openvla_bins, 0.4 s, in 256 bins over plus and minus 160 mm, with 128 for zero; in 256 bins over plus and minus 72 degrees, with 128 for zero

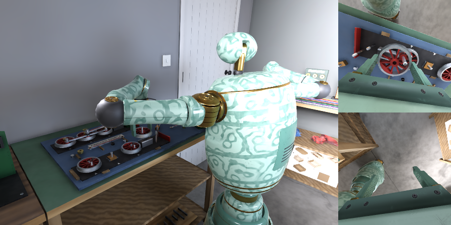R 618 -72 1346, -1 93 36, 88 -16 45, 98. L -125 81 962, 0 94 34, -66 26 -71, 87. Base. Camera 508, 1 -94 -33

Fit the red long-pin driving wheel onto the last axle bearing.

128 128 128 128 128 128 226 63 148 78 129 88 113 167 128 128 128
